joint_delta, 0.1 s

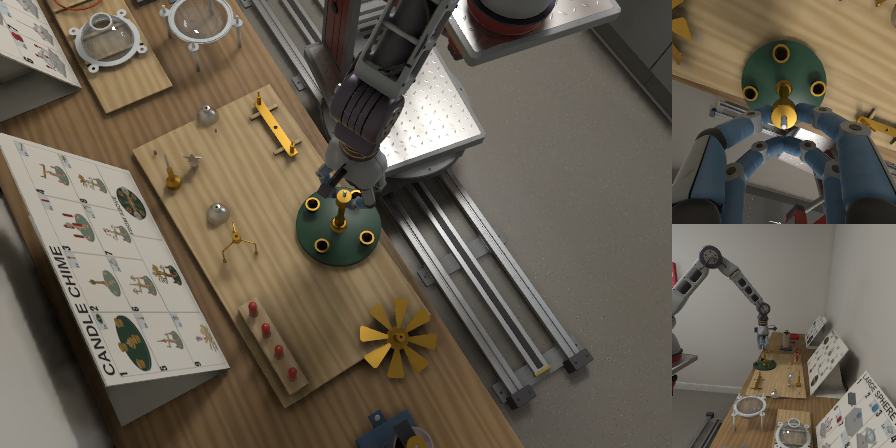R joints 59 33 106 0 41 89, 513 -465 140, 0 0 -100, -85 -52 0, 18, tips 18 -17 146, 18 18 146, -18 4 141, -18 -5 142. Torso joints 496. Base. Camera 928 -747 1143, -34 22 -92, 39 92 7

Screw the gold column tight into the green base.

R500498502500500545485t500535479i500454469m500469476r500532476 B500500500
